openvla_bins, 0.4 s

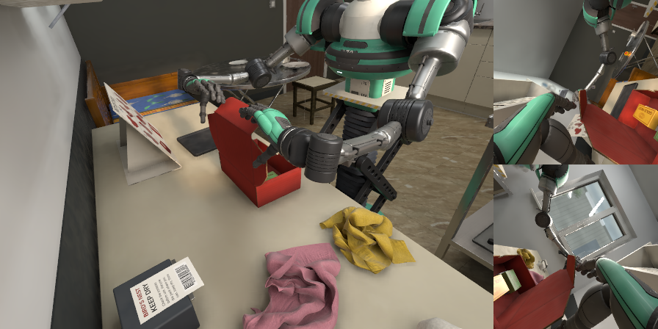R -110 -170 795, 22 92 -33, 59 -39 -70, 96, tips 15 -12 123, 21 105 124, 4 105 125, -12 106 121, -27 100 104. L 19 -58 591, -54 27 80, 7 96 -27, 96, tips 15 11 123, 21 -100 126, 4 -106 125, -12 -106 122, -28 -103 102. Base. Camera 1298, -8 -84 -54

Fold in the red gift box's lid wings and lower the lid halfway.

131 151 139 132 135 126 255 128 128 128 128 128 128 128 128 128 128 128 128 128 128 128 127 149 146 131 129 120 255 128 128 128 128 128 128 128 128 128 128 128 128 128 128 128 128 128 128
